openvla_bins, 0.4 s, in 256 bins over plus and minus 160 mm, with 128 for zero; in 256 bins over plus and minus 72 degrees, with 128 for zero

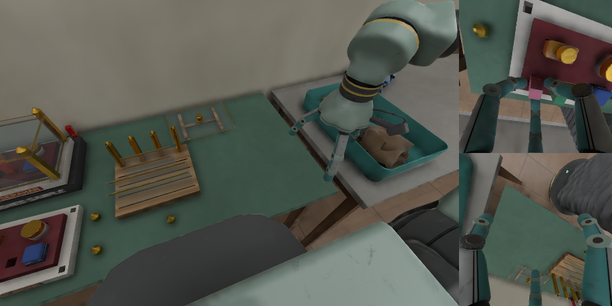R 224 -14 470, 0 62 78, -94 27 -21, 142, tips 0 -82 147, 71 41 147, -71 41 147. L -655 277 468, 1 60 80, 46 -71 52, 34, tips 0 25 146, 21 -12 147, -22 -12 146. Base. Camera 635, 0 -62 -79

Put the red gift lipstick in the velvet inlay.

128 128 128 128 128 128 255 128 128 128 128 128 128 128 128 128 132 113 109 128 128 128 61 128 128 128 128 128 128 128 128 128 128 128 128
